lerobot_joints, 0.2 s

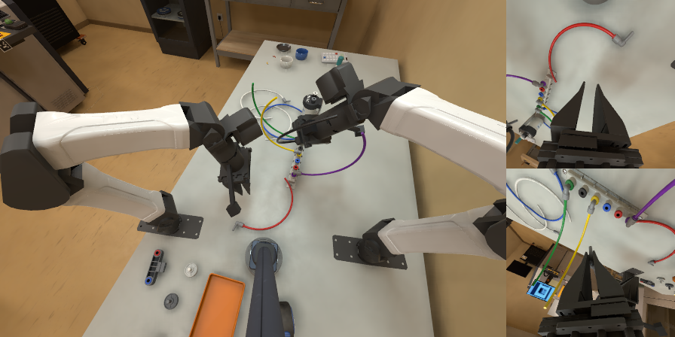R joints 39 -12 111 49 75 -72, 320 -85 163, 24 52 -82, -85 -31 -44, 9. L joints 56 -17 124 58 86 63, 151 73 109, 9 -27 -96, -11 96 -28, 20. Camera -74 12 599, 53 8 -85, 14 -99 -1
{"right_j1.pos": 39.1, "right_j2.pos": -11.9, "right_j3.pos": 111.4, "right_j4.pos": 48.7, "right_j5.pos": 75.4, "right_j6.pos": -72.3, "right_grip.pos": 12, "left_j1.pos": 55.8, "left_j2.pos": -17.5, "left_j3.pos": 123.8, "left_j4.pos": 57.8, "left_j5.pos": 85.6, "left_j6.pos": 63.2, "left_grip.pos": 27}

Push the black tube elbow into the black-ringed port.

{"right_j1.pos": 29.8, "right_j2.pos": -5.9, "right_j3.pos": 106.2, "right_j4.pos": 54.1, "right_j5.pos": 68.9, "right_j6.pos": -70.4, "right_grip.pos": 0, "left_j1.pos": 74.0, "left_j2.pos": -26.9, "left_j3.pos": 131.0, "left_j4.pos": 57.2, "left_j5.pos": 99.7, "left_j6.pos": 71.3, "left_grip.pos": 27}
